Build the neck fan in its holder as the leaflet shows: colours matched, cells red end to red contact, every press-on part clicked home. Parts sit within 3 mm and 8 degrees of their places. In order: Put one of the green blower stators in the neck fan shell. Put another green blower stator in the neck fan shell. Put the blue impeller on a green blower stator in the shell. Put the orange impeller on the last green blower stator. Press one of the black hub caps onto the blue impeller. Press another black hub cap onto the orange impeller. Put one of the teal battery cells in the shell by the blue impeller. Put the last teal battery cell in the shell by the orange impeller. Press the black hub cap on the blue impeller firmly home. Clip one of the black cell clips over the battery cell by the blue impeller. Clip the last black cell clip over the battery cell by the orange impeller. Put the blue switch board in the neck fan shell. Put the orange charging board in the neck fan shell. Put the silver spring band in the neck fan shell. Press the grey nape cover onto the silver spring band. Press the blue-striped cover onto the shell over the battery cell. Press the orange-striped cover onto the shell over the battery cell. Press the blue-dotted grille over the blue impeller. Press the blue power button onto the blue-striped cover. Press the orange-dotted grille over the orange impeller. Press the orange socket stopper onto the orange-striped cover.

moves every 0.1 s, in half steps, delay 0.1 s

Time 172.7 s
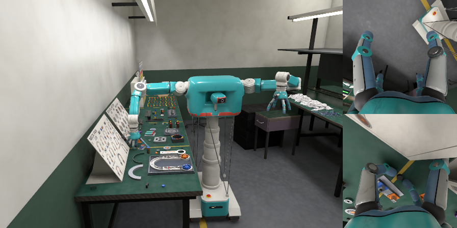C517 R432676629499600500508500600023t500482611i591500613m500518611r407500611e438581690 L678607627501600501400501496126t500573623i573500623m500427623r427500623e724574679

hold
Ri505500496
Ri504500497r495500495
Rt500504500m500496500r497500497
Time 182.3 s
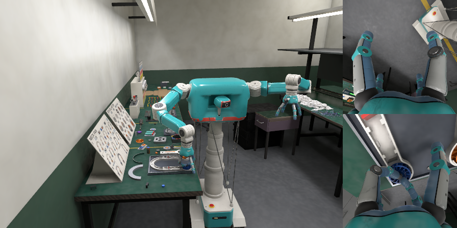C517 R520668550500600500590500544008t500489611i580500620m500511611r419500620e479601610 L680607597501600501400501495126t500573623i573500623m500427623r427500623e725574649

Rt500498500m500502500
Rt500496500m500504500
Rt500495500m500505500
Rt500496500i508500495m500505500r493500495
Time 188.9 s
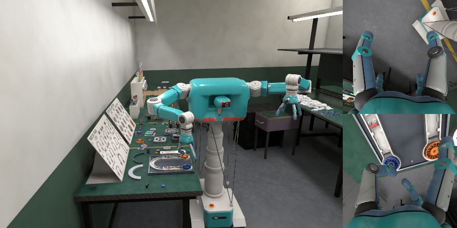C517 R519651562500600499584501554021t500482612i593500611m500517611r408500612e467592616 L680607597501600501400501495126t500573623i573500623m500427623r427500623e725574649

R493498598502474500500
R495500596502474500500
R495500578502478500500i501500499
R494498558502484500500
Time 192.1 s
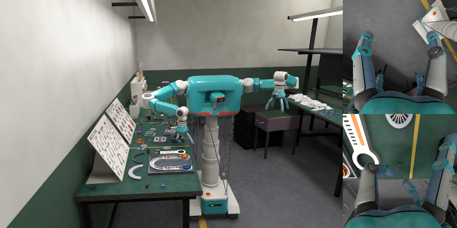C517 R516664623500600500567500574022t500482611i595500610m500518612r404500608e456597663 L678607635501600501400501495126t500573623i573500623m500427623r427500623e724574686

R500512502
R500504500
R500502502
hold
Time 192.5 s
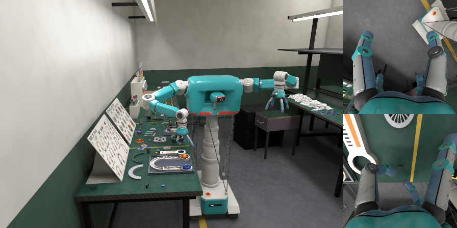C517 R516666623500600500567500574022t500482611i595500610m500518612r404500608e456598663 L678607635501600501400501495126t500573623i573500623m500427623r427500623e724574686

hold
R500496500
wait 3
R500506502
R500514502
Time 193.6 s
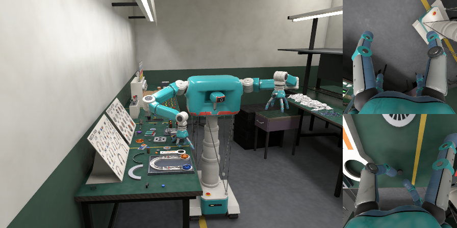C517 R516673623500600501567499574022t500482611i595500610m500518612r404500608e457602664 L678607635501600501400501495126t500573623i573500623m500427623r427500623e724574686

R500518502
R500510500
R500504500
hold
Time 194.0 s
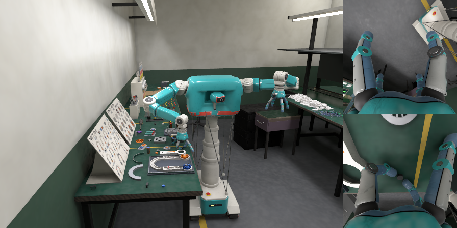C517 R516676623500600501567499574022t500482611i595500610m500518611r404500608e458603664 L678607635501600501400501495126t500573623i573500623m500427623r427500623e724574686

Rt500499501
hold
Rt500503501m500496501
R498496502t500504500m500495500
R498494504
Rt500504500m500495500
Rt500504500m500495500
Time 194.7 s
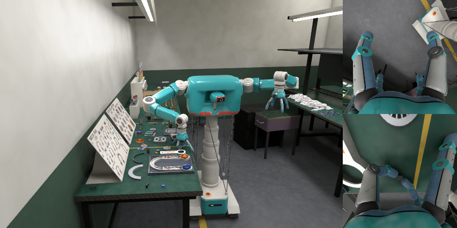C517 R516675624500600501567499574013t500487611i595500610m500513611r404500608e457603664 L678607635501600501400501495126t500573623i573500623m500427623r427500623e724574686

R500496502t500504500m500495500
Rt500500499m500499499
Rt500501498i500500499m500496496r501500502
Rt500502497i497500502m500495495r504500503
Rt500503498i495500504m500495497r505500504
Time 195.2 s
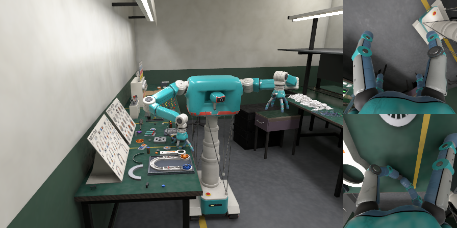C517 R516675624500600501567499574009t500488610i594500611m500510610r404500609e457603664 L678607635501600501400501495126t500573623i573500623m500427623r427500623e724574686

Ri496500503r505500504
Ri498500502r505500504
Ri498500501r505500504
Rr506500504
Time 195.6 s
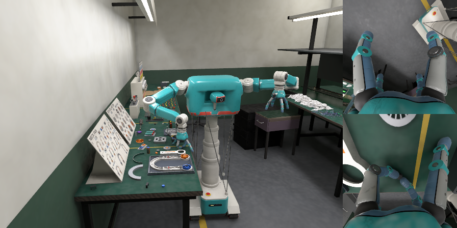C517 R516675624500600501567499574008t500488610i589500615m500510610r410500614e457603664 L678607635501600501400501495126t500573623i573500623m500427623r427500623e724574686

hold
Ri495500503r506500504
R500496502
R500488502i494500504r506500504
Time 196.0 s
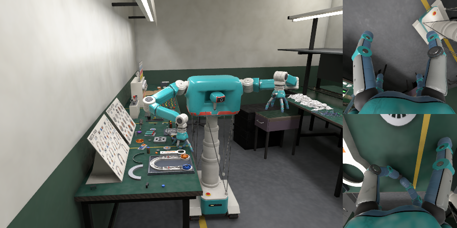C517 R516675624500600501567499574008t500488610i588500615m500510611r412500615e457603664 L678607635501600501400501495126t500573623i573500623m500427623r427500623e724574686

R500466502
R500432500i495500503r505500503
R500410496
R499404488
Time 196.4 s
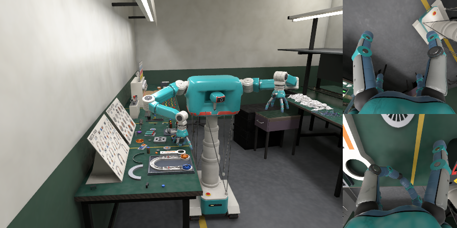C517 R516665624500600501567499574008t500488610i582500619m500510611r418500619e456597664 L678607635501600501400501495126t500573623i573500623m500427623r427500623e724574686

R501420466500492502500i498500501r502500501
R504448434500480500500
R506472412500474500500
R507488404500474500500
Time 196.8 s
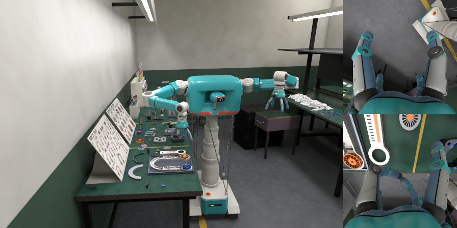C517 R517651613500600501560499580008t500488610i580500620m500510611r420500620e461592657 L678607635501600501400501495126t500573623i573500623m500427623r427500623e724574686

R507496404500474500500
R507498402500476500500
R505506410498478500500
R505520424498480500500
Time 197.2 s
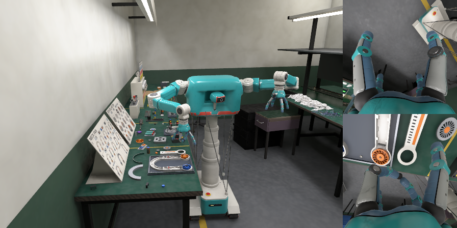C517 R518651592500600502545498589008t500488610i580500620m500510611r420500620e474593648 L678607635501600501400501495126t500573623i573500623m500427623r427500623e724574686

R503536448498486500500
R500548476
R499548494
R500538502
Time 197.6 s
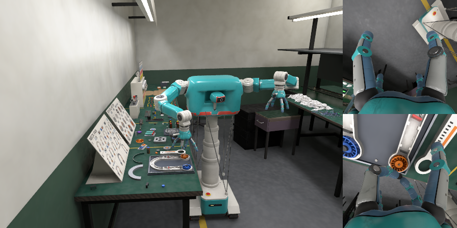C517 R518659583500600502537498593008t500488610i580500620m500510611r420500620e481597644 L678607635501600501400501495126t500573623i573500623m500427623r427500623e724574686

R500524502
R500512502
R500506502
R500502502
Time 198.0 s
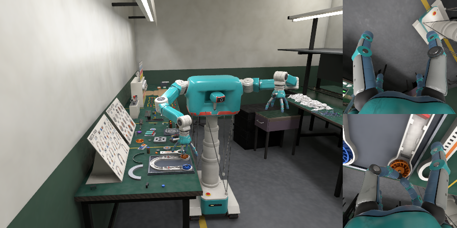C517 R518665583500600501537499593008t500488610i580500620m500510611r420500620e481599645 L678607635501600501400501495126t500573623i573500623m500427623r427500623e724574686

R500500502
hold
hold
hold
hold
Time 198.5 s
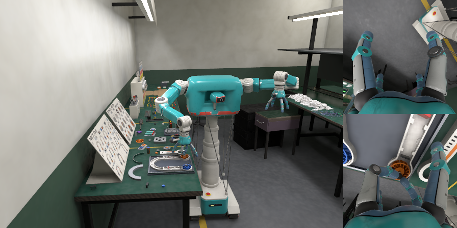C517 R518665583500600501537499593008t500488610i580500620m500510611r420500620e481600645 L678607635501600501400501495126t500573623i573500623m500427623r427500623e724574686

hold
R500496502
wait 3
R500498502500500502500
R500506502
R502512502
R500512502
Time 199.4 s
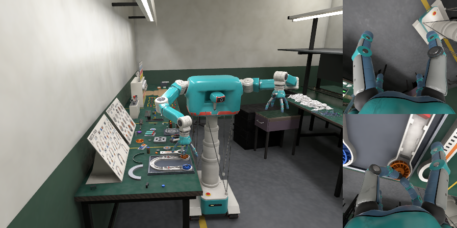C517 R518667583499600501537499593008t500488610i580500620m500510611r420500620e482600645 L678607635501600501400501495126t500573623i573500623m500427623r427500623e724574686

R500506502
hold
R500498502
R500498502
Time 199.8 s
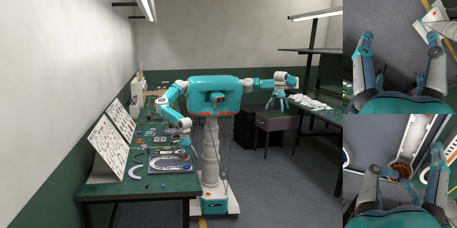C517 R518668583499600501537499593008t500488610i580500620m500510611r420500620e482601645 L678607635501600501400501495126t500573623i573500623m500427623r427500623e724574686

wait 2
Rm500497499
Rt500501500m500499500
R500496500t500499500m500501500
Rt500497500m500502500
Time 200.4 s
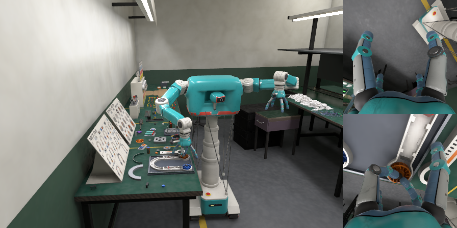C517 R518668583499600501537499593008t500488611i580500620m500510611r420500620e482601645 L678607635501600501400501495126t500573623i573500623m500427623r427500623e724574686

Rt500496500m500504500
R500496502t500496500i505500497m500506500r495500497
Ri511500493r489500493
Ri511500493m500504500r489500493
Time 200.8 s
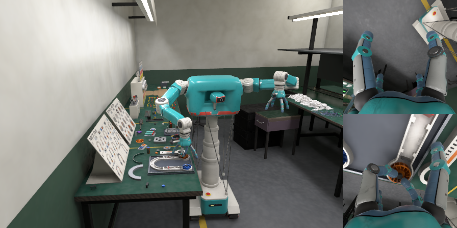C517 R518668583499600501537499593017t500484610i582500619m500514611r418500619e482601645 L678607635501600501400501495126t500573623i573500623m500427623r427500623e724574686

Ri511500492r490500493
Rt500499501i508500494r493500494
Rr495500496
R500494502r496500497
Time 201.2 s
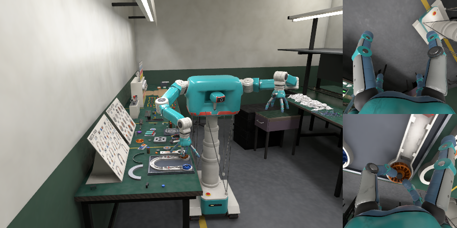C517 R518668583499600501537499593020t500483611i594500610m500517611r407500611e482601645 L678607635501600501400501495126t500573623i573500623m500427623r427500623e724574686

R500490502i501500499
R500478502
R500468502498500500500
R500466502
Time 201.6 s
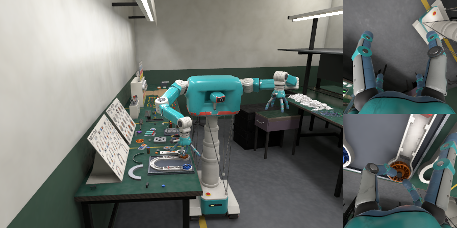C517 R518664583499600501537500593021t500482611i595500610m500517611r404500608e481599645 L678607635501600501400501495126t500573623i573500623m500427623r427500623e724574686

R500472502i502500498
R500480502
R500486502
R500490502498500500500
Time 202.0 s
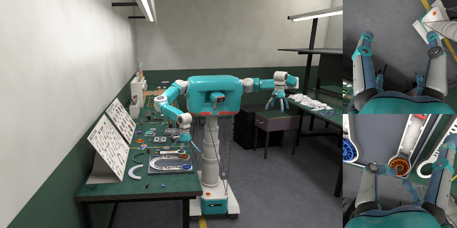C517 R518660583499600500537500593021t500482611i595500610m500517611r404500608e480597645 L678607635501600501400501495126t500573623i573500623m500427623r427500623e724574686

hold
R500496502
hold
hold
R500502500t500505500i501500499m500495501
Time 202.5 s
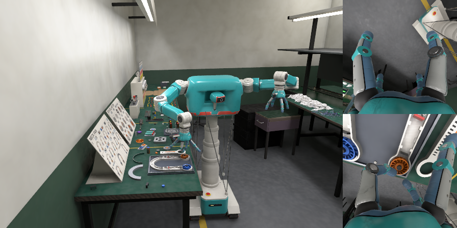C517 R518660583499600500537501593021t500483611i595500610m500517611r404500608e480597645 L678607635501600501400501495126t500573623i573500623m500427623r427500623e724574686

R500506500
R500510500t500505500m500495500
R500510500t500505499i502500498m500494499
R500508502t500505500m500494500
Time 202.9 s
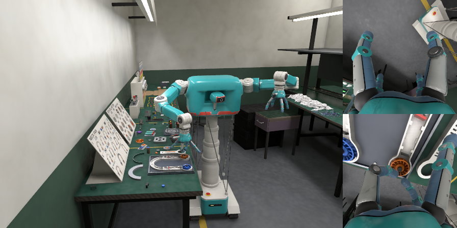C517 R518662583499600500537501593010t500488611i594500610m500512611r404500608e480598645 L678607635501600501400501495126t500573623i573500623m500427623r427500623e724574686

R500508502t500505500m500495500
R500510500t500505500m500495500
R500510500t500505500m500495500
R500508502t500502499i502500498m500497498
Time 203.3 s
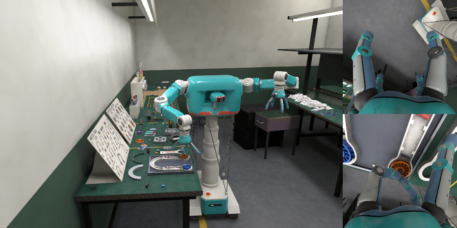C517 R518665583499600500537501593000t500495612i594500611m500506612r404500608e481599645 L678607635501600501400501495126t500573623i573500623m500427623r427500623e724574686

R500508502t500505496i500500499m500491494r502500502
R500508502t500503498i497500502m500495497r505500504
R500508502r505500504
R500506502r504500503
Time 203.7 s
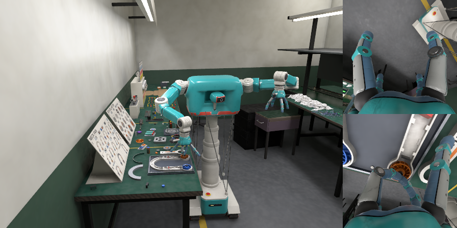C517 R518667583499600500537501593000t500495611i589500615m500505612r408500612e481600645 L678607635501600501400501495126t500573623i573500623m500427623r427500623e724574686

R500502500m500496497r504500503
Rt500504497m500493495r504500503
Rt500508494i503500498m500488491r504500503
Rt500511491i501500499m500484486r505500503
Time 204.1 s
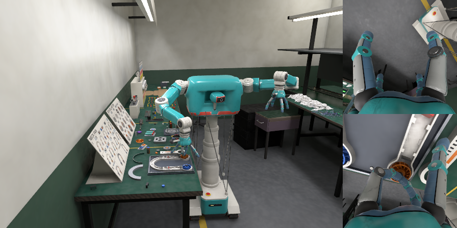C517 R518667583499600500537501593000t500496611i587500616m500504611r412500615e482601645 L678607635501600501400501495126t500573623i573500623m500427623r427500623e724574686

R500498502i499500500r506500504
R500500502i498500502r506500503
R500504502i495500503r506500503
R500508502i494500503r505500503
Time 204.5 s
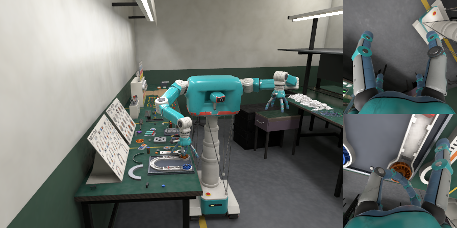C517 R518667583499600499537501593000t500496611i586500617m500504611r419500619e482601645 L678607635501600501400501495126t500573623i573500623m500427623r427500623e724574686

R500514502i495500503r505500503
R500518502i495500503
R500518502t500510492i495500503
R500520502i496500502r501500500
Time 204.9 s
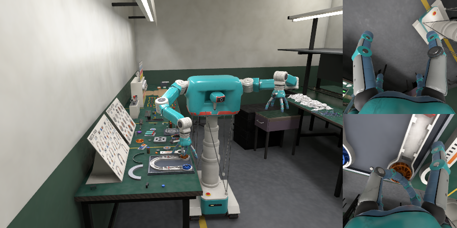C517 R518668583499600499537501593000t500497610i579500620m500505610r423500622e482601645 L678607635501600501400501495126t500573623i573500623m500427623r427500623e724574686

Ri498500501m500484488
Rr501500500
Ri499500500
hold
R498512502
R500504502i499500500
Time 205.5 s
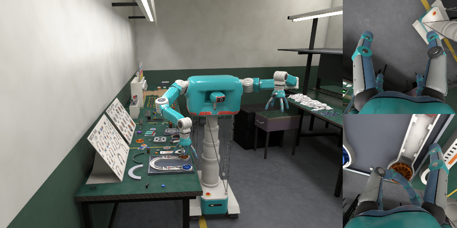C517 R518668583499600499537501593000t500497609i576500622m500504609r425500622e482601645 L678607635501600501400501495126t500573623i573500623m500427623r427500623e724574686

R500500502
R500496502t500509493
hold
hold
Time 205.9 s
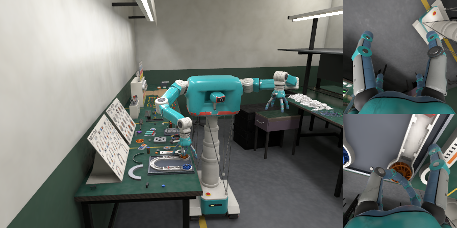C517 R518668583499600500537501593000t500496610i575500622m500504610r425500622e482601645 L678607635501600501400501495126t500573623i573500623m500427623r427500623e724574686

R500488502
R500476502
R500462502
R500456502
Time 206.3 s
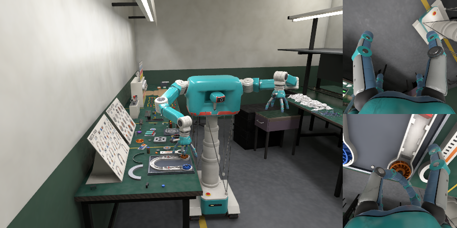C517 R518662583499600499537501593000t500496610i575500622m500504610r425500622e481599645 L678607635501600501400501495126t500573623i573500623m500427623r427500623e724574686

R500460502
R500470502
R500484502
hold
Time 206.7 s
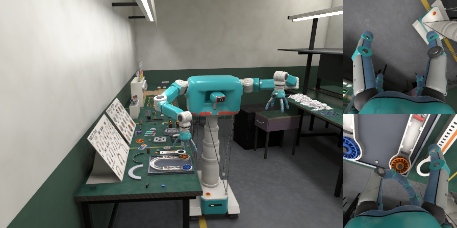C517 R518658583499600499537501593000t500496610i575500622m500504610r425500622e480596645 L678607635501600501400501495126t500573623i573500623m500427623r427500623e724574686

Rt500505496i495500502m500491493r505500502
Rt500501499m500497498r506500502
Rt500499500i499500501m500499499r502500501
Rt500492505i501500500m500507505r499500500
Rt500474514m500528515
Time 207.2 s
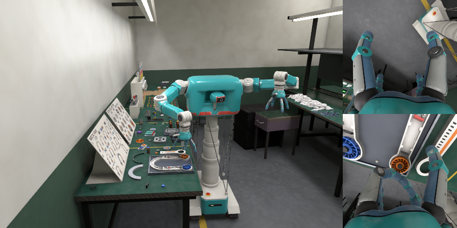C517 R518658583499600500537501593000t500494611i572500623m500505611r428500623e480596645 L678607635501600501400501495126t500573623i573500623m500427623r427500623e724574686

Rt500449515m500553515
Rt500444507m500555509
Rm500540499
Rt500478495m500525495
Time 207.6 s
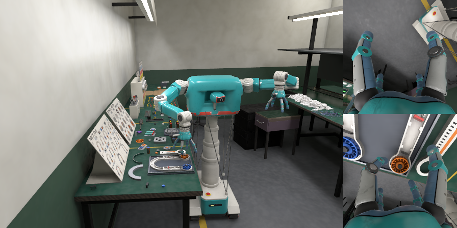C517 R518658583499600500537501593111t500436626i573500623m500561627r427500623e480596645 L678607635501600501400501495126t500573623i573500623m500427623r427500623e724574686

hold
hold
R500474502t500503500i495500500m500498499r505500500
R495454508500494500500t500513500i488500500m500488499r512500500
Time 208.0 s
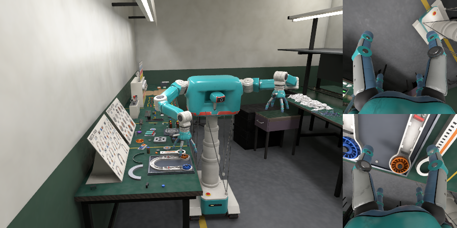C517 R518658583499600500537501593126t500427623i573500623m500573624r427500623e480595645 L678607635501600501400501495126t500573623i573500623m500427623r427500623e724574686

R477458526500474500500i488500500r512500500
R458474544500452500500t500510499i489500499m500490499r511500499
R444488557502438500500t500506500i489500500m500489500r511500500
R444494561502434500500t500505500i488500500m500488500r512500500
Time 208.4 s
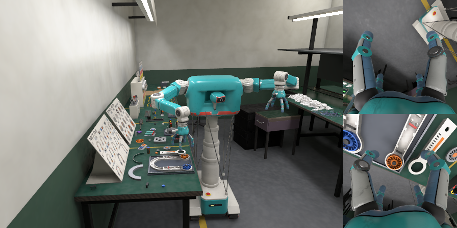C517 R512650589499600499514501599104t500441623i558500623m500559623r442500623e469591650 L678607635501600501400501495126t500573623i573500623m500427623r427500623e724574686

R444498561502434500500t500505500i487500500m500488500r512500500
R444498561500434500500t500506500i488500500m500488500r512500500
R444498561500434500500t500507500i488500500m500488500r512500500
R444496561502432500500t500508500i488500500m500488500r512500500
